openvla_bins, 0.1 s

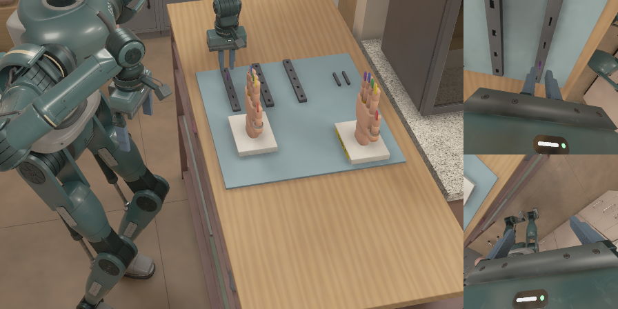R -204 -59 1473, 1 71 70, -32 67 -67, 110. L -15 -269 2063, 0 71 71, -98 14 -14, 18. Base. Camera 2215, 0 -71 -70

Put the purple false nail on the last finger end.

128 128 128 128 128 128 255 128 129 129 128 128 128 43 128 128 128
